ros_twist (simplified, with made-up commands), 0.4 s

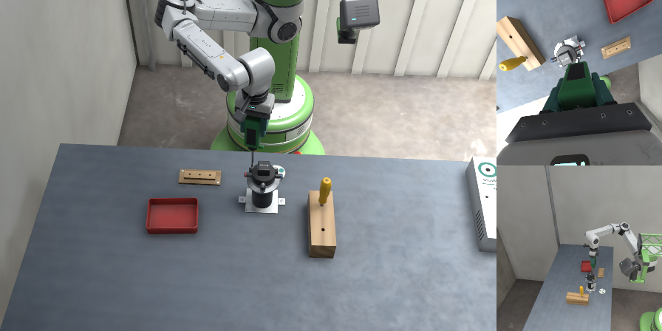R 744 -65 1167, 0 0 -100, -23 -97 0, 46. Base. Camera 1807 -57 2344, -62 -1 -78, -4 100 2

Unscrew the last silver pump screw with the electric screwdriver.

twist: {linear: {x: -0.007, y: -0.011, z: 0.072}, angular: {x: 0.00, y: 0.00, z: -0.08}}
gripper: {position: 0.037}
cmd_vel: {linear: {x: 0.000, y: 0.000}, angular: {z: 0.000}}
